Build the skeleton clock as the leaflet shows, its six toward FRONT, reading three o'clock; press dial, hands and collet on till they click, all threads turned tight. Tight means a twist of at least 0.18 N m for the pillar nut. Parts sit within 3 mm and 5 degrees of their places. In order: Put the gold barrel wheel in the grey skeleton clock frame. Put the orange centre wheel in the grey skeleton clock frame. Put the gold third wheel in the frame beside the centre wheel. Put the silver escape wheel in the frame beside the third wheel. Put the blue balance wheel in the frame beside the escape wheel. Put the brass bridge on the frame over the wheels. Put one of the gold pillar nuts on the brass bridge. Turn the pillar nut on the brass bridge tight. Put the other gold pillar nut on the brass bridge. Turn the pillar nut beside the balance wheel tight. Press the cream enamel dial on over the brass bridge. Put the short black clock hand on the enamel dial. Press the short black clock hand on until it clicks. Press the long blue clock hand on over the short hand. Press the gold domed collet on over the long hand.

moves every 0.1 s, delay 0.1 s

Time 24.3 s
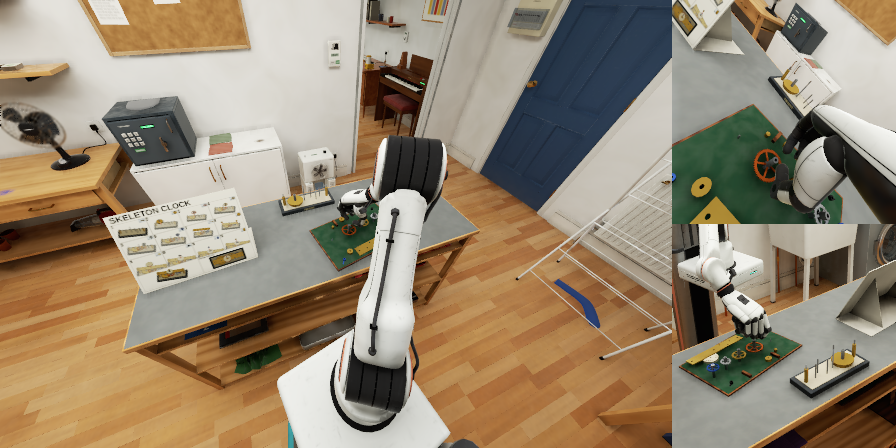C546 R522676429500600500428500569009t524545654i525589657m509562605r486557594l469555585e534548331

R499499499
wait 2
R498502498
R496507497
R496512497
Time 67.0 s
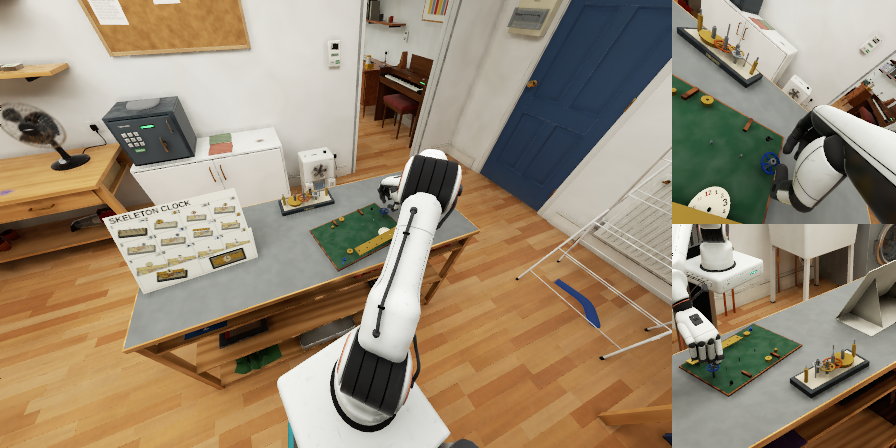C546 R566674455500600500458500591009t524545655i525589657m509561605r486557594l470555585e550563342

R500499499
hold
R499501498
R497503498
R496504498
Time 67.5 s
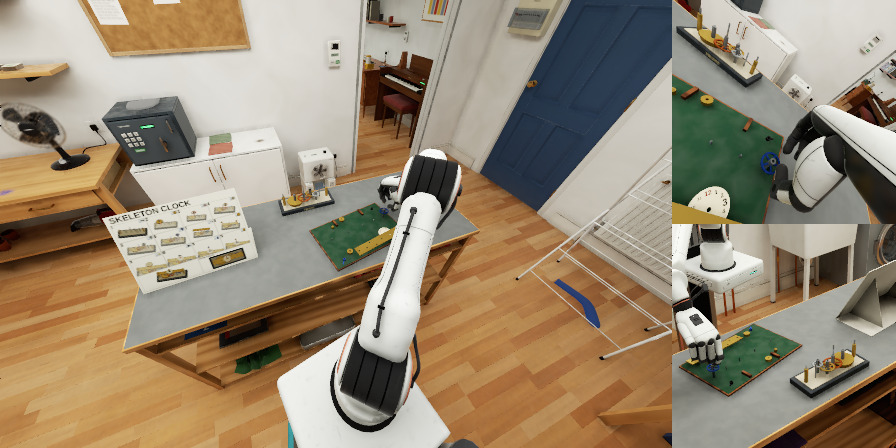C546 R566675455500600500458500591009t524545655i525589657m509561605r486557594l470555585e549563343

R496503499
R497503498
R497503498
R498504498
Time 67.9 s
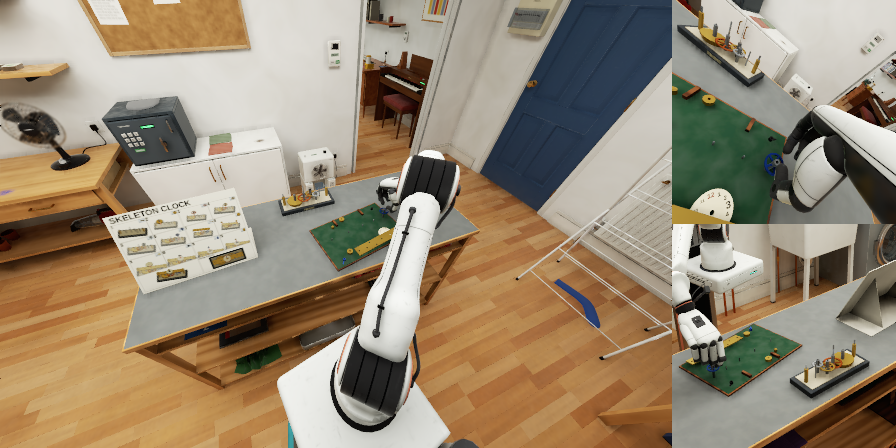C546 R564677455500600500458500591009t524545655i525589657m509561605r486557594l470555585e549564343

R499505499
R499505499
R499504499
R499504498
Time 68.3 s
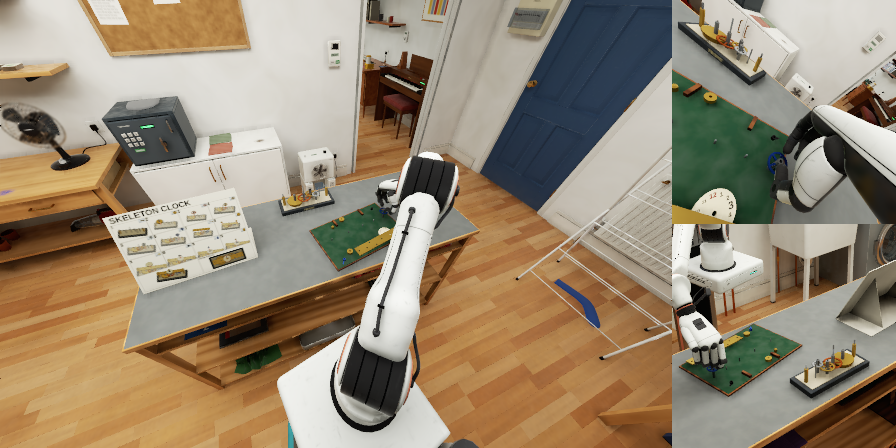C546 R564679455500600500458500591009t524545655i525589657m509561605r486557594l470555585e549565344

R500504499
R500504499
R500504499
R499505498
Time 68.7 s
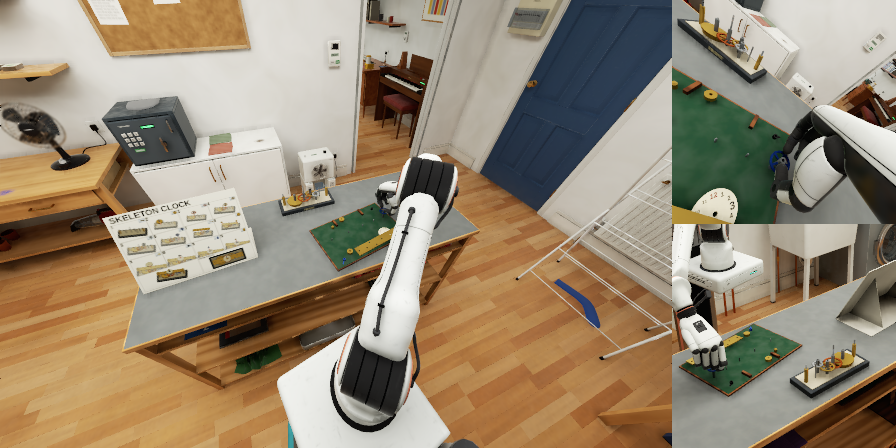C546 R564682455500600500458500591009t524545655i525589657m509561605r486557594l470555585e550566344

hold
R500498499
R500498499
hold
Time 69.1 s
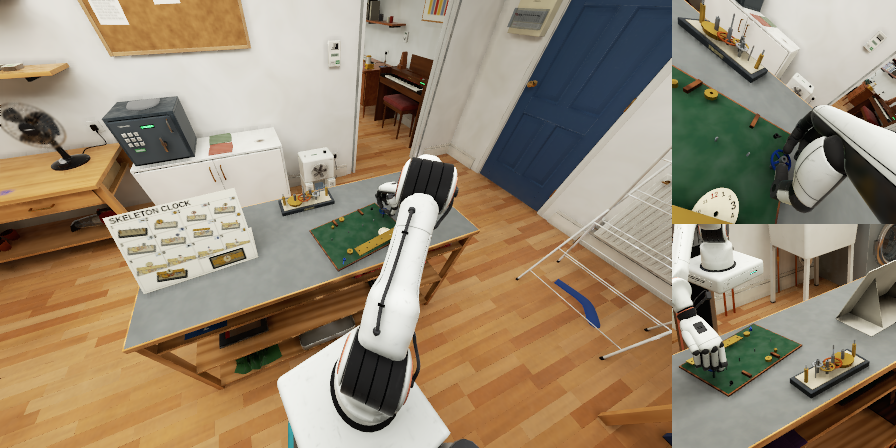C546 R564682455500600500458500591009t524545655i525588656m509561605r486557594l470555585e550566344

hold
hold
hold
R499499498t500504500i500496500
Rt500505500i501495500
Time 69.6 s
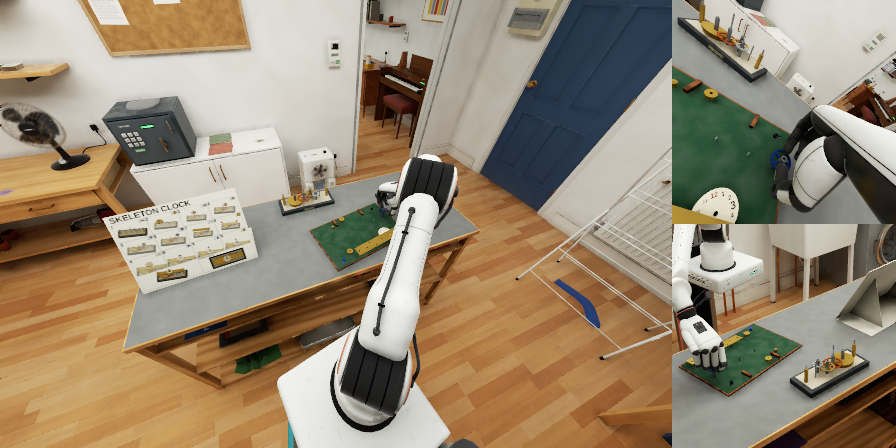C546 R564682455500600500458500591009t524545655i525588657m509561605r486557594l470555585e550566344

hold
R499499499t500503500i501495500
Rt500502500i500495500
Rt500502500i500495500
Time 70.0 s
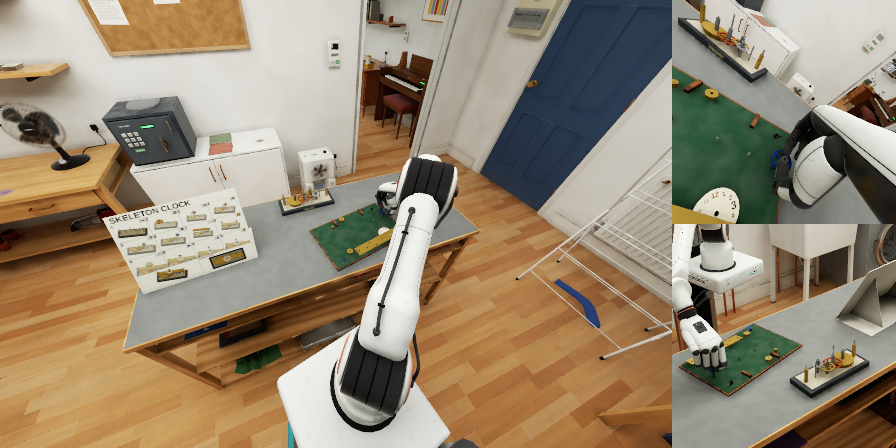C546 R564682455500600500458500591001t524550655i526582657m509561605r486557594l470555585e549566344

Rt500499500i500499500
Rt500502498i500498498m500500499r500500498l500500499
Rt501505497i501495497m500500496r500500496l501500496
Rt501507497i501494497m500500495r500500496
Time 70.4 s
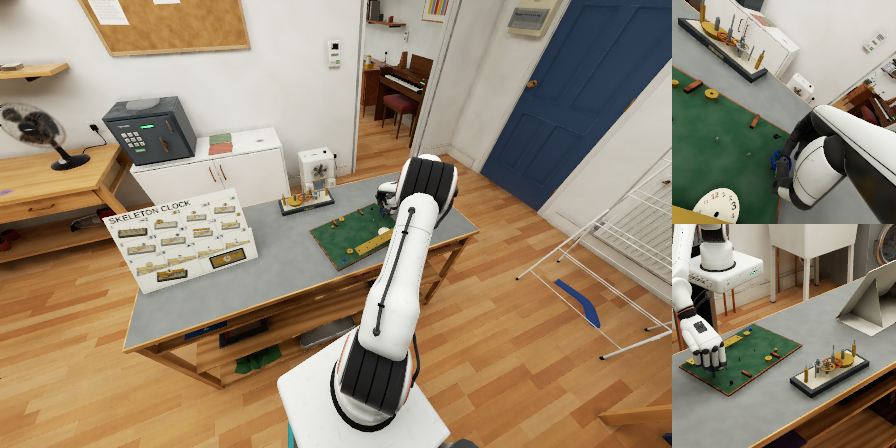C546 R564682455500600500458500591000t524550654i526581656m509561604r486557593l470555584e549566344

Rm500500495r500500496l501501496
R499499499t501507498i501494498m500500495r500500496l501501496
Rm500500496r500500496
Ri501493497m500500496r500501496l500501497
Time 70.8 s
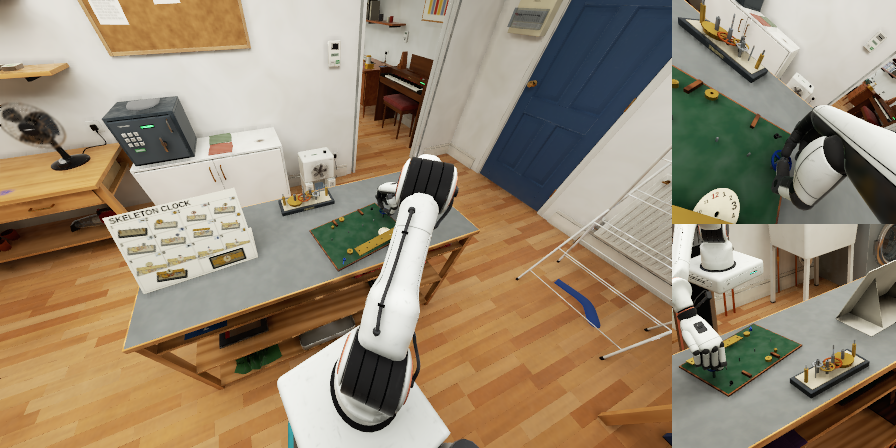C546 R563682455500600500458500591000t525552654i526579656m509562598r486557588l470556578e549566344

Rm500500496r500501496l500501497
hold
R499494498t501507497m500500496r499501496l500501497
R499485498
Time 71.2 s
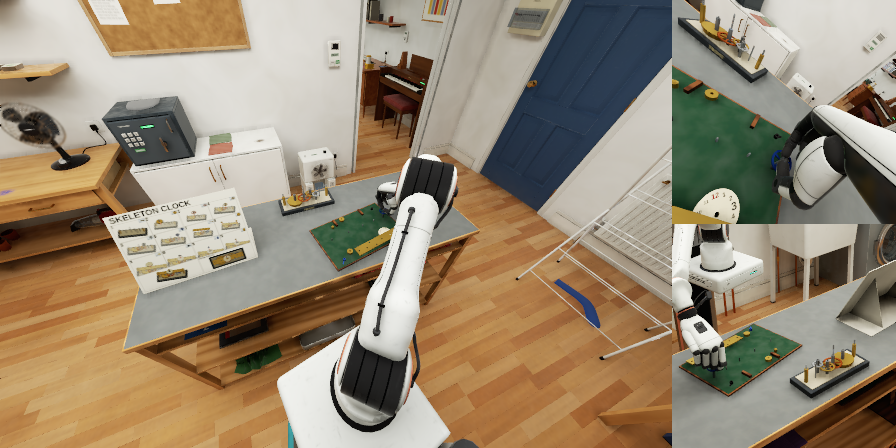C546 R563682455500600500458500591000t525552654i526579656m509562593r486558583l470557575e549565344

R494476501m500501497r499501497l500501498
R486471505m500502498r500502498l500501499
R473474511
R460482517500499499500
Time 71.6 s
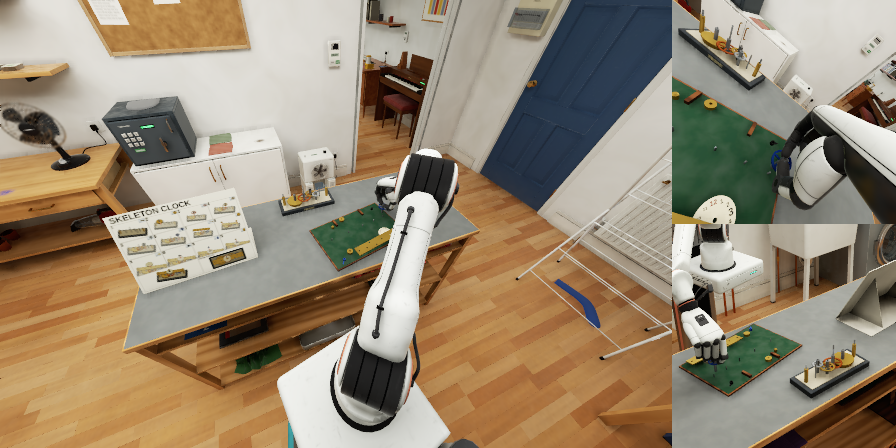C546 R559672457500600500458500591000t524552654i526579656m509563589r486559580l469559573e545561342

R453489520500498499500r499502499
R451492521500498500500
R451491520501498501500
R449490520501497500500
